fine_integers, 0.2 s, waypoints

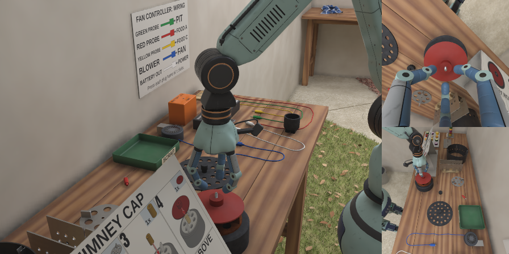R 315 217 155, 0 0 -100, -19 98 0, 40, tips 0 -28 146, 24 14 146, -24 14 147. Base. Camera 12 854 618, 45 -79 -42, -88 -48 -4
31508,21725,15540,-3073,31221,-23,3965,0,-2807,14634,2421,1363,14643,-2394,1377,14658,0,0,0

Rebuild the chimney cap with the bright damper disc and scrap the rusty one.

31523,21743,13412,-3085,31219,-20,4002,0,-2791,14631,2446,1371,14611,-2439,1414,14623,2,1,0
